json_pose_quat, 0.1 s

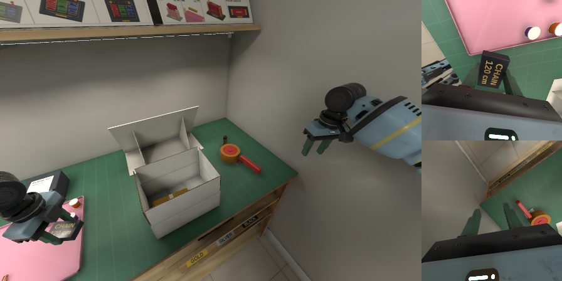R 530 -399 245, 3 0 -100, -8 100 0, 50. L 357 426 125, 1 -9 -100, 100 3 0, 49. Base. Camera 135 -5 626, 78 -4 -62, -6 -100 0
{"right": {"position": [0.530, -0.399, 0.245], "rotation": [0.016, -0.038, 0.999, -0.002], "gripper": 0.050}, "left": {"position": [0.357, 0.426, 0.125], "rotation": [0.033, 0.697, 0.715, -0.029], "gripper": 0.049}, "base": [0.000, 0.000, 0.000]}

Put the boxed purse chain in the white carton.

{"left": {"position": [0.373, 0.389, 0.163], "rotation": [0.036, 0.672, 0.739, -0.031], "gripper": 0.039}}
